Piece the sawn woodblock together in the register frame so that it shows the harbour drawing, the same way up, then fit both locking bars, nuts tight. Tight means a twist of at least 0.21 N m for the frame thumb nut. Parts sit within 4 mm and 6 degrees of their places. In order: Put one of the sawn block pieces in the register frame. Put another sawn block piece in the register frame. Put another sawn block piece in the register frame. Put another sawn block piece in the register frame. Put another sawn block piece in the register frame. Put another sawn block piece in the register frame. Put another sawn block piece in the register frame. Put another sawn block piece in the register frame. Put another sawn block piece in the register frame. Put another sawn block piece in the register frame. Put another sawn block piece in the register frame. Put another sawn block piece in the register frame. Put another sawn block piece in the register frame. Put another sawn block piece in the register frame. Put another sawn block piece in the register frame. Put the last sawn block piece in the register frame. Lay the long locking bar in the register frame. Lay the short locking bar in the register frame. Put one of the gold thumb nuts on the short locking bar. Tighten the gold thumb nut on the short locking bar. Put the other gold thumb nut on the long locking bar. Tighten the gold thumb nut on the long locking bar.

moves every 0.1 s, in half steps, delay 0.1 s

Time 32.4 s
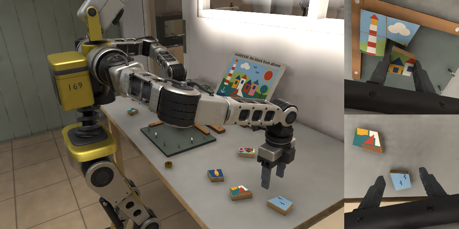C525 R567636412500600501576500565065e500563390 L499638525500600500551500414042e467569589

R517498470
R507500489
hold
R500500500500500500500
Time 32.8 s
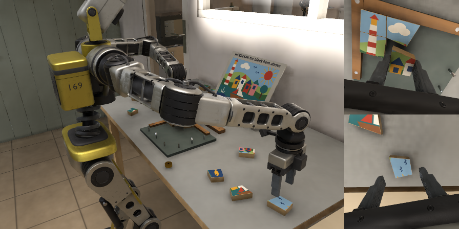C525 R570636406500600500575500566065e502563391 L499638525500600500551500414042e467569589

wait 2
R502522498 L498516500
R502544498 L496530500
R502554498 L498536500
R502550500 L500534500
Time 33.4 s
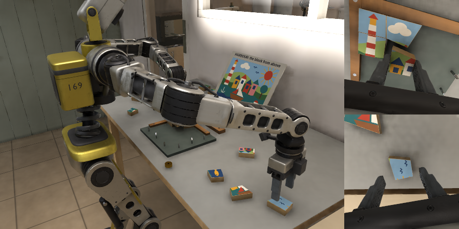C525 R570640405500600500575500566065e503563392 L499641525500600500551500414042e467571589

R500540498 L502526502
R500526500 L504514502
R500512500 L504506502
R500504500
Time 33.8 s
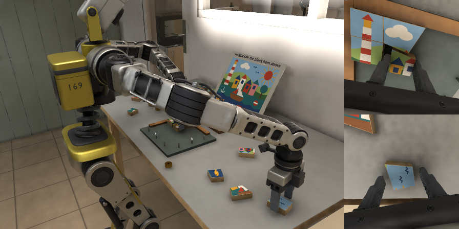C525 R570649405500600500575500566065e506564394 L499647526500600500551500414042e467574588

R500502500 L500502500
R500502500500500500478 L498502500500500500504
R500500500
hold
